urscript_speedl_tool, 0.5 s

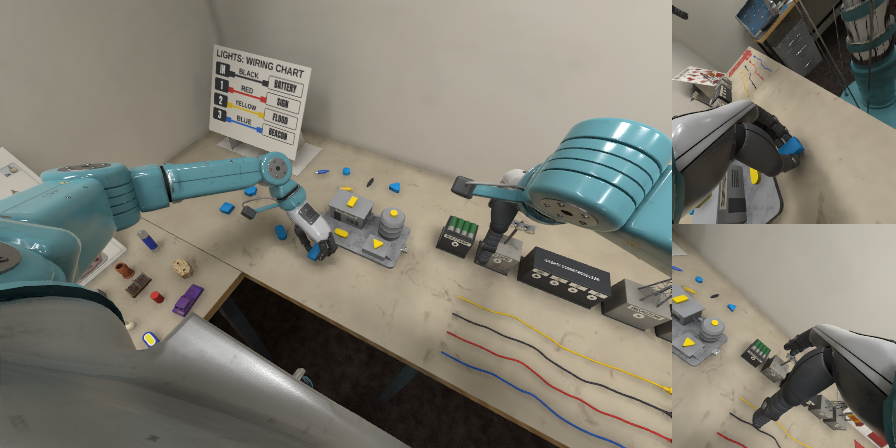R 241 348 269, 0 100 0, 48 0 88, 96, tips 15 -12 123, 21 106 124, 4 106 125. L -50 575 375, 0 100 0, -85 0 52, 19, tips 15 -30 124, 22 -64 125, 4 -64 125. Base. Head 29 52. Camera 610, 0 78 62, 100 0 0

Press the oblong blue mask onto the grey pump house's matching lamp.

speedl(in_tool([0.000, 0.000, 0.000, 0.00, 0.00, 0.00]), a=5) # right
rq_move(0) # right
set_thumb([0.000, 0.000, 0.000]) # right
set_index([0.000, 0.000, 0.000]) # right
set_middle([0.000, 0.000, 0.000]) # right
speedl(in_tool([-0.030, -0.001, -0.084, 0.00, 0.00, -0.01]), a=5) # left
rq_move(244) # left
set_thumb([0.000, 0.000, 0.000]) # left
set_index([0.000, 0.000, 0.000]) # left
set_middle([0.000, 0.000, 0.000]) # left
set_base([0.000, 0.000, 0.000])
set_head([0.00, 0.00])
